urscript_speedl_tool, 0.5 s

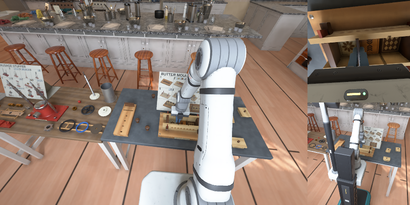R 166 692 491, 0 100 0, 99 0 -11, 5. Base. Camera 1563, 0 72 69, 100 0 0

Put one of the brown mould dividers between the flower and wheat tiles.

speedl(in_tool([0.000, 0.000, 0.000, 0.00, 0.00, 0.00]), a=5)
rq_move(209)
set_base([0.000, 0.000, 0.000])
